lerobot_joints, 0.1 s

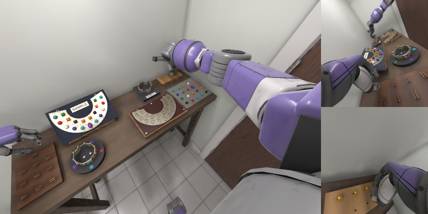R joints 91 41 -74 46 40 -61 60, 644 -466 25, -10 -10 -99, 71 -71 0, 0, tips 18 36 105, 19 54 107, 6 43 72, -10 40 63. L joints 83 58 -68 78 121 -56 -72, 538 245 74, 7 -19 -98, -31 93 -20, 16, tips 15 -31 124, 24 -61 125, 6 -62 125, -10 -40 66. Torso joints 431. Base. Head -34 52. Camera 149 -42 506, 51 -34 -79, -56 -83 0
{"right_j1.pos": 91.0, "right_j2.pos": 40.9, "right_j3.pos": -74.2, "right_j4.pos": 46.1, "right_j5.pos": 40.1, "right_j6.pos": -60.9, "right_j7.pos": 60.4, "right_grip.pos": 0, "right_thumb_x.pos": 17.6, "right_thumb_y.pos": 35.6, "right_thumb_z.pos": 105.4, "right_index_x.pos": 19.2, "right_index_y.pos": 54.0, "right_index_z.pos": 107.2, "right_middle_x.pos": 6.2, "right_middle_y.pos": 43.3, "right_middle_z.pos": 72.0, "right_ring_x.pos": -9.6, "right_ring_y.pos": 40.3, "right_ring_z.pos": 63.3, "left_j1.pos": 83.3, "left_j2.pos": 57.9, "left_j3.pos": -68.3, "left_j4.pos": 77.7, "left_j5.pos": 121.1, "left_j6.pos": -56.3, "left_j7.pos": -71.8, "left_grip.pos": 16, "left_thumb_x.pos": 14.7, "left_thumb_y.pos": -31.3, "left_thumb_z.pos": 124.0, "left_index_x.pos": 23.9, "left_index_y.pos": -61.3, "left_index_z.pos": 125.5, "left_middle_x.pos": 6.1, "left_middle_y.pos": -62.3, "left_middle_z.pos": 125.4, "left_ring_x.pos": -9.9, "left_ring_y.pos": -40.0, "left_ring_z.pos": 65.7, "t1.pos": 430.6, "forward.pos": 0.0, "left.pos": 0.0, "turn_left.pos": 0.0, "pan.pos": -33.8, "tilt.pos": 51.8}

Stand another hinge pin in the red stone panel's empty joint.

{"right_j1.pos": 91.6, "right_j2.pos": 41.8, "right_j3.pos": -73.9, "right_j4.pos": 47.8, "right_j5.pos": 40.1, "right_j6.pos": -62.2, "right_j7.pos": 60.3, "right_grip.pos": 0, "right_thumb_x.pos": 17.7, "right_thumb_y.pos": 37.9, "right_thumb_z.pos": 104.6, "right_index_x.pos": 19.6, "right_index_y.pos": 51.8, "right_index_z.pos": 106.3, "right_middle_x.pos": 6.2, "right_middle_y.pos": 43.3, "right_middle_z.pos": 69.0, "right_ring_x.pos": -9.6, "right_ring_y.pos": 40.4, "right_ring_z.pos": 60.4, "left_j1.pos": 83.3, "left_j2.pos": 57.9, "left_j3.pos": -68.3, "left_j4.pos": 77.7, "left_j5.pos": 121.1, "left_j6.pos": -56.3, "left_j7.pos": -71.8, "left_grip.pos": 16, "left_thumb_x.pos": 14.6, "left_thumb_y.pos": -31.4, "left_thumb_z.pos": 124.0, "left_index_x.pos": 23.8, "left_index_y.pos": -62.0, "left_index_z.pos": 125.5, "left_middle_x.pos": 6.1, "left_middle_y.pos": -62.2, "left_middle_z.pos": 125.4, "left_ring_x.pos": -9.9, "left_ring_y.pos": -40.0, "left_ring_z.pos": 65.8, "t1.pos": 430.6, "forward.pos": 0.0, "left.pos": 0.0, "turn_left.pos": 0.0, "pan.pos": -33.8, "tilt.pos": 51.7}
